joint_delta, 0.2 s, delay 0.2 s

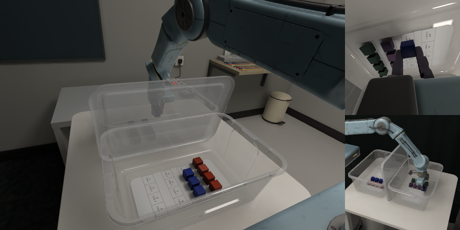R joints -13 73 -13 61 6 44 -14, 747 84 70, 17 0 -99, -1 -100 0, 25. Torso joints 595. Base. Camera 99 298 441, 79 -37 -49, -39 -92 6

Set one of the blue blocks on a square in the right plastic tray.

R501506500496500498501475
